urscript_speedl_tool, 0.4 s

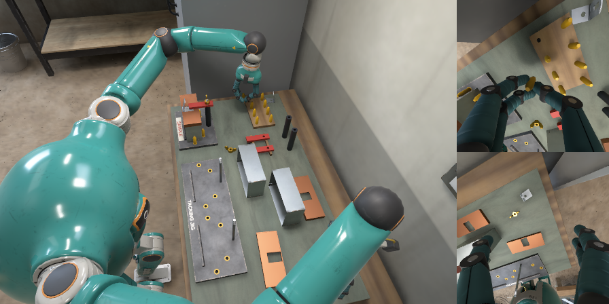R 241 656 218, 0 100 0, -17 0 -99, 126, tips 0 -75 146, 12 74 147, -12 74 147. L 68 751 843, -9 100 3, 94 10 -34, 0, tips 0 8 145, 12 -13 147, -12 -2 143. Base. Camera 854, 1 79 61, 100 -1 0

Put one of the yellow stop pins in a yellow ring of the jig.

speedl(in_tool([0.000, 0.000, 0.000, 0.00, 0.00, 0.00]), a=5) # right
rq_move(0) # right
set_thumb([0.000, 0.000, 0.000]) # right
set_index([0.000, 0.000, 0.000]) # right
set_middle([0.000, 0.000, 0.000]) # right
speedl(in_tool([-0.254, -0.013, -0.003, 0.01, 0.12, 1.05]), a=5) # left
rq_move(255) # left
set_thumb([0.000, 0.000, 0.000]) # left
set_index([0.000, 0.000, 0.000]) # left
set_middle([0.000, 0.000, 0.000]) # left
set_base([0.000, 0.000, 0.000])
